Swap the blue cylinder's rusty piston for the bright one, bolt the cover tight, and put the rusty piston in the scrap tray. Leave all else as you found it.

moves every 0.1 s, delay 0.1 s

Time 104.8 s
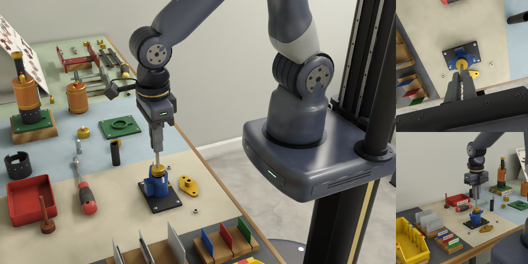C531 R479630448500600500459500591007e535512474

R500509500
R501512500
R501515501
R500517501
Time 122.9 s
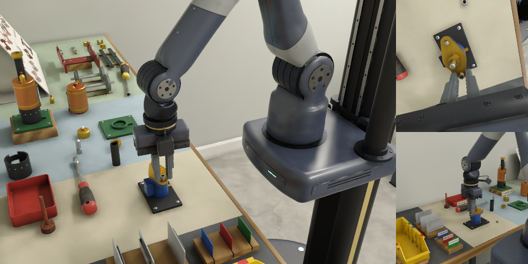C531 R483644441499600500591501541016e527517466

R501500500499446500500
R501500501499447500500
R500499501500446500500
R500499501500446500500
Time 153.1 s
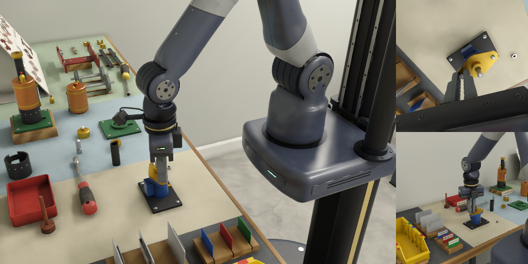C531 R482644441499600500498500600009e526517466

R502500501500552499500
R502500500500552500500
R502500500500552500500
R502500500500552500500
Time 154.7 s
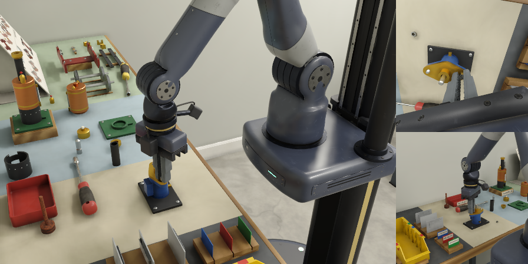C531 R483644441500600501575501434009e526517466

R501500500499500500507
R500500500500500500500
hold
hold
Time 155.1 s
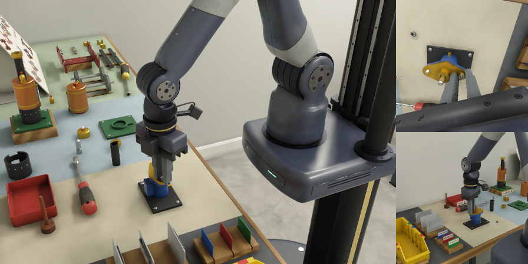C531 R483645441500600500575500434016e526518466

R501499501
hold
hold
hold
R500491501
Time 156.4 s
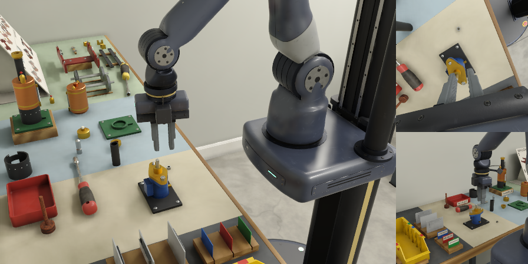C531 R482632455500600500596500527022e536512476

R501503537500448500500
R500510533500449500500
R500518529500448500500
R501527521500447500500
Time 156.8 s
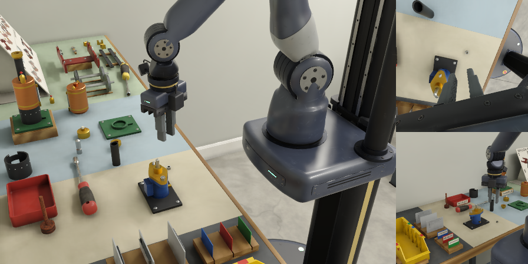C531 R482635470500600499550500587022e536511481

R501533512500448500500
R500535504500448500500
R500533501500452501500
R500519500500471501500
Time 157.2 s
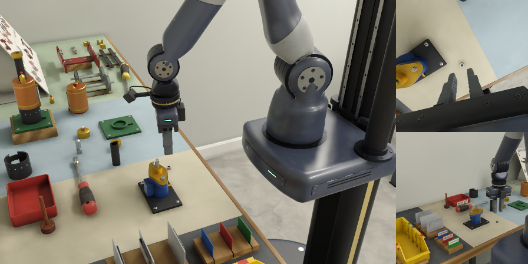C531 R482650475501600500475500597022e524516482

hold
R500500500
hold
R500501501500500500500
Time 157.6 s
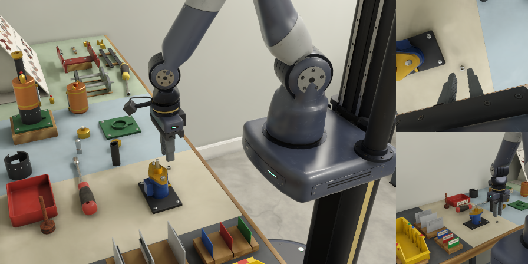C531 R482653474500600500459500591022e519518481

R501511501500499500500
R501521501500498500500
R501521500
R501514500
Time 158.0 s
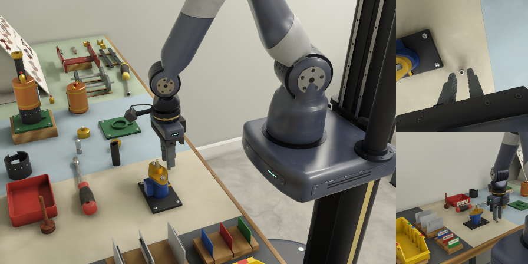C531 R483659475500600500457500590022e515521480

R501507500
hold
hold
R500500501500500500478
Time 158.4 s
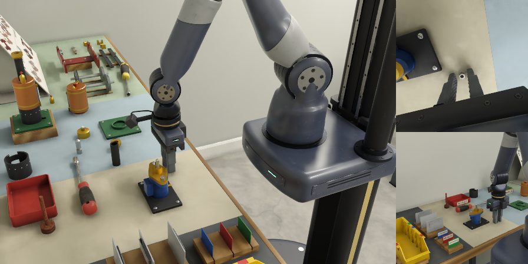C531 R483662475500600500457500590022e511524480

hold
hold
R501499500
hold
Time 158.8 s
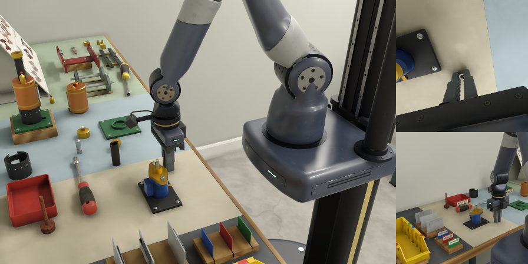C531 R483662475500600500457500590009e511524480

hold
hold
R500485500500494500500
R500470500500486500500
R501468501500472500500
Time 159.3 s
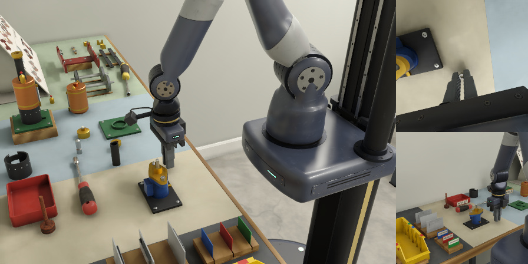C531 R482657475500600500451500587009e513522480

R501474501500459500500
R500477500499454500500
R499477499499453500500
R499477498500452500500
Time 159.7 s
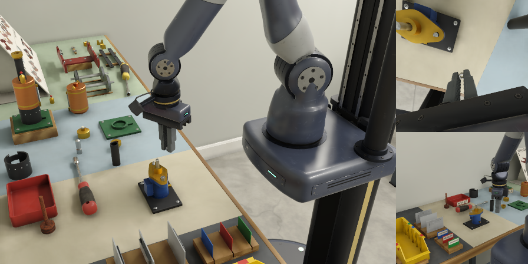C531 R483646475500600500411500545009e525515482

R498478496500452500500
R497480492500452500500
R496482489500453500500
R494486484500452500500
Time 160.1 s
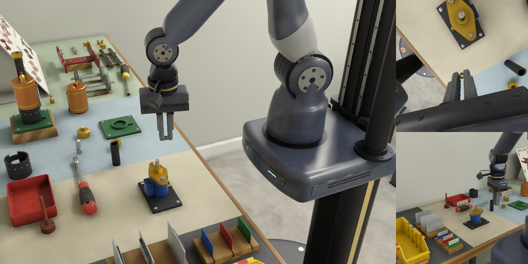C531 R482637472500600500403500475009e533512482

R493492481500452499500
R492496480499453500500
R492499479499453500500
R492502480500453500500
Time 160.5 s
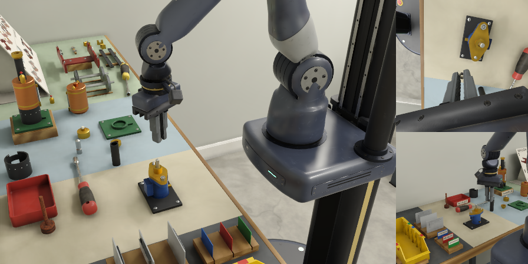C531 R478633463500600500444500417009e534512479

R493505481500454500500
R495512486499459500500
R497515493499468500500
R499510498499482500500
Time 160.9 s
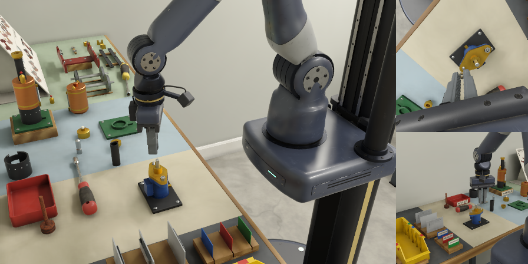C531 R476637456500600500505500400009e529514475

hold
R501500501500499500500
hold
R500501500
R501504500
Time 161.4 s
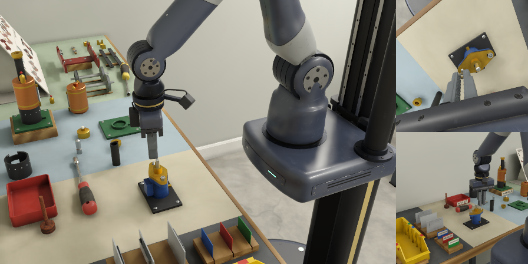C531 R476639456500600500516500401009e527515474

R501508500
R501508500
R500506500
R500505500
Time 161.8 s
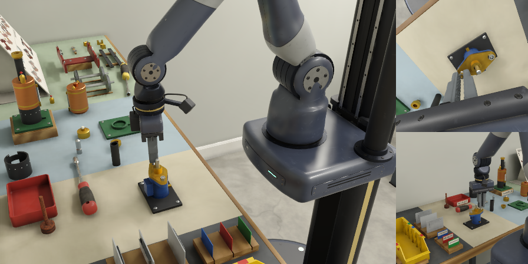C531 R476642455500600500516500401009e525516473

R500504501
R501502500
R501501500
hold
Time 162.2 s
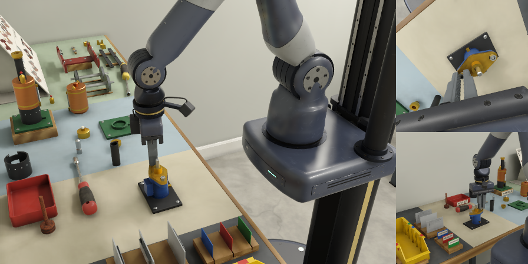C531 R476643455500600500516500401009e523517473

hold
R501501500500522500500
R501501500500544500500
R501501500500553500500
R501501500500553500500
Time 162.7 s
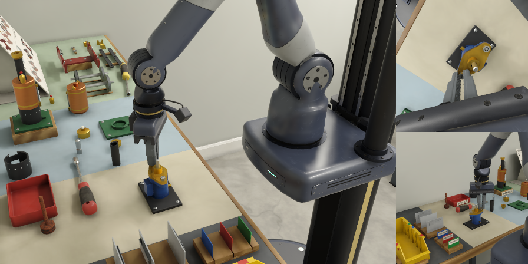C531 R476643455500600500475500403009e523517473

R501501500500553500500
R501501500501553500500
R501501500501554500500
R501501500500554500500
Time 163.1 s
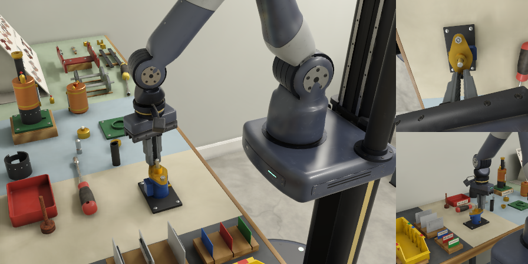C531 R476643455500600500414500450009e523517473

R501501500500554500500
R501501500500553500500
R501501500500553500500
R501501500500554500500
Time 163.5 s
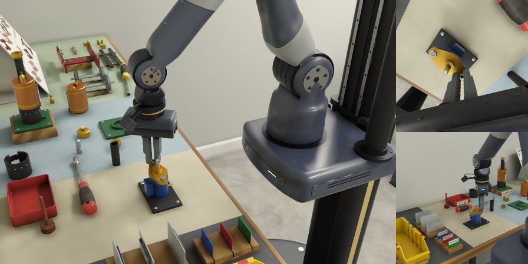C531 R476643455500600500404500526009e523517473

R501501500500553500500
R501501500500554500500
R501501500500554500500
R501501500500553500500
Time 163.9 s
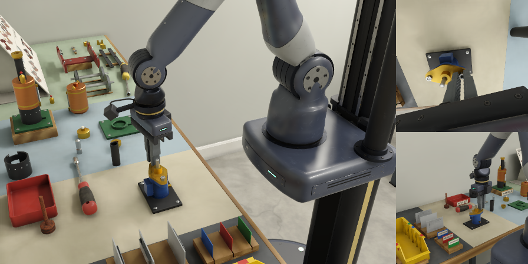C531 R476643455500600500451500587009e523517473

R501501500500553500500
R501501500500554500500
R501501500500553500500
R501501500500553500500
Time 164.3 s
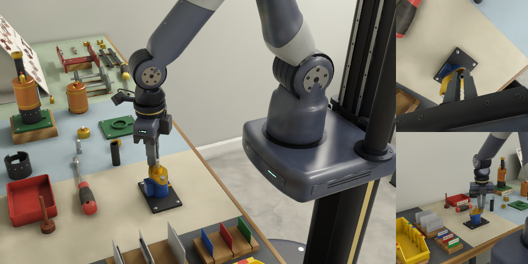C531 R476643455500600500528500596009e523517473

R501501500500553500500
R501501500500554500500
R501501500500553500500
R501501500500554500500
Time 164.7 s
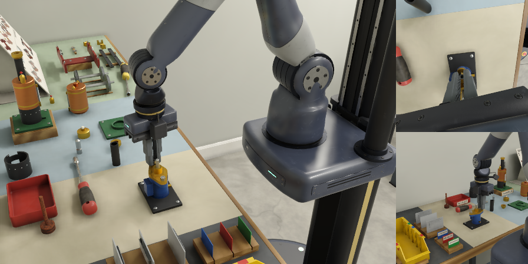C531 R476643456500600500588500548009e523517473

R501501500500554500500
R501501500500553500500
R501501500500553500500
R501501500500553500500
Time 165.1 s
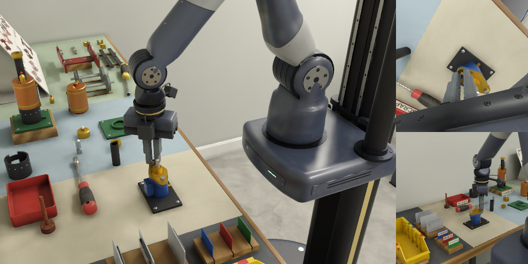C531 R476643456500600500596500471009e523517473

R501501500500554500500
R501501500500550500510
R501501500500532500507
R501500500500511500500
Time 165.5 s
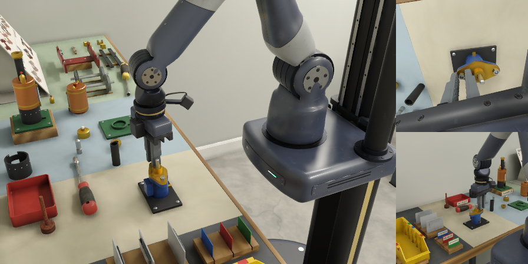C531 R476644455500600500552500414017e523517473

hold
R500499501500496500500
R500500501500478500500
R500500500500458500500
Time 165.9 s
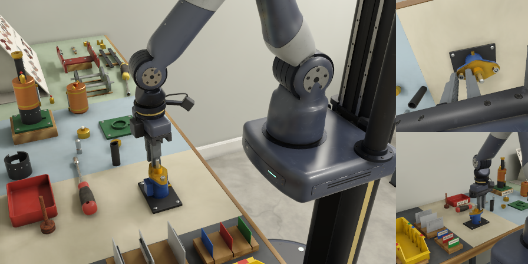C531 R476644455500600500554500416016e523517473

R500499500500448500500
R500499501500446500500
R501499501499447500500
R501500501499446500500
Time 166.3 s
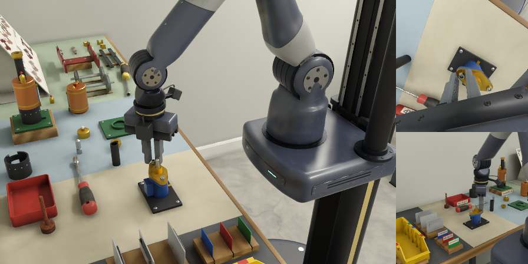C531 R476644455500600500597500476016e523517473

R500500500500446500500
R500500500500447500500
R500499500500446499500
R501499501500446500500
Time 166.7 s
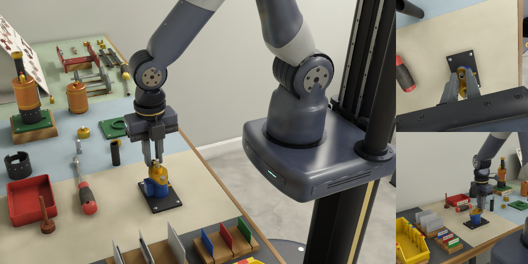C531 R476644455500600500585500553016e523517473

R501500501499446500500
R500500501499447500500
R500499501500446500500
R500499500500447500500
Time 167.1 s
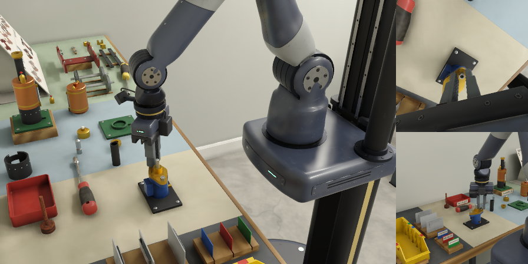C531 R476644455500600499520501598016e523517473

R501500500500446500500
R500500501500447500500
R500499501500447500500
R500499500500447500500
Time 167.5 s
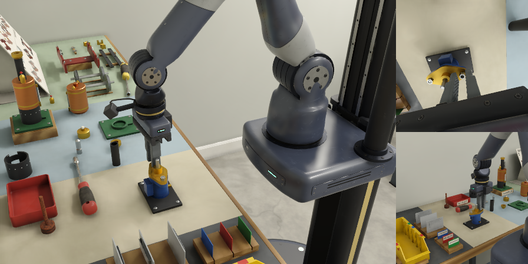C531 R476644455500600500443500582016e523517473

R501500500500446500500
R501500501500445500500
R500499501500447500500
R500499501499447500500
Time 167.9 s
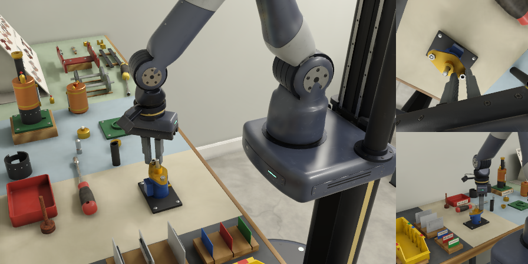C531 R476644455500600500401500516016e523517473

R500500500499446499500
R501500500500446500500
R501499500500446500500
R501499501500451500500
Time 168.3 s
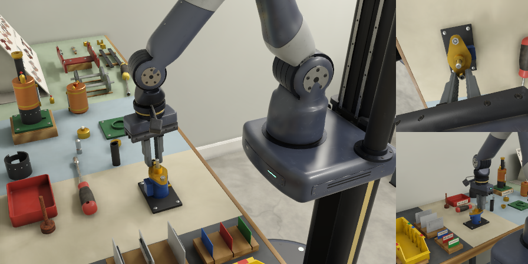C531 R476644455500600500420500440016e523517473

R500500501500468500500
R500500501500489500500
hold
R500499500500500500484
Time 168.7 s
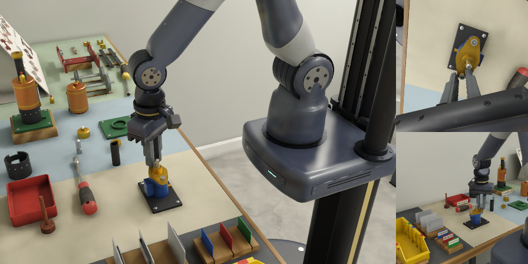C531 R476644455500600500448501415016e523517473

hold
hold
hold
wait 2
R500500501500523500500
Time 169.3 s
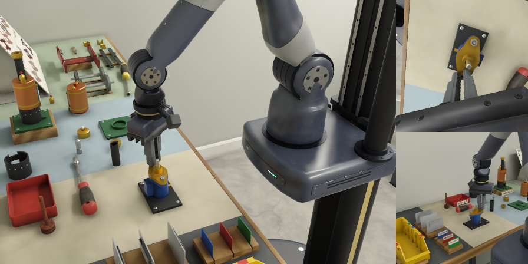C531 R476644455500600501448501414009e523517473

R500500501500545500500
R500500501500552501500
R500500501500554501500
R501500501500553500500
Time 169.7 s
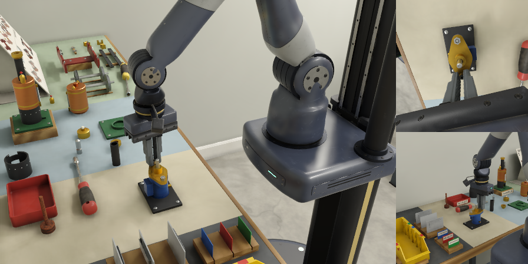C531 R476644455500600500412500453009e523517473

R501500501500553499500
R501500501501554499500
R501500501501554500500
R501500501500554500500
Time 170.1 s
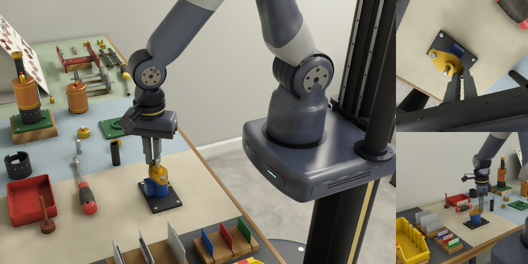C531 R476644455500600500404500530009e523517473

R502500501500554500500
R502500501500553500500
R502500501500554500500
R502500500500554499500
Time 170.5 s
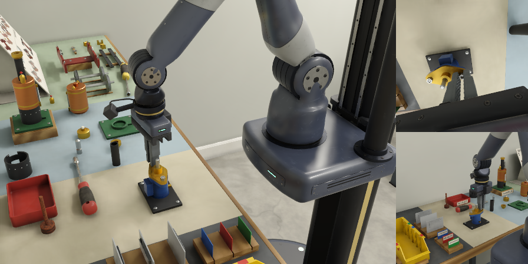C531 R475644455499600500456500590009e523517473

R502500500500554499500
R502500500500554500500
R502500500500553500500
R502500500500553500500
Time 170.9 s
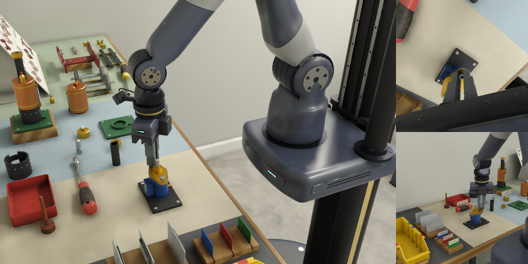C531 R475644456499600500534500594009e523517473

R502500499500555500500
R502500499500553500500
R502500499500553500500
R501500499500553500500
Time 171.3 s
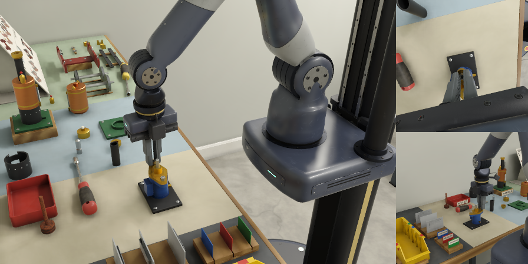C531 R476644456499600501592500540009e523517473

R501500499499554500500
R501500499499553500500
R501500499500553500500
R501500499500553500500
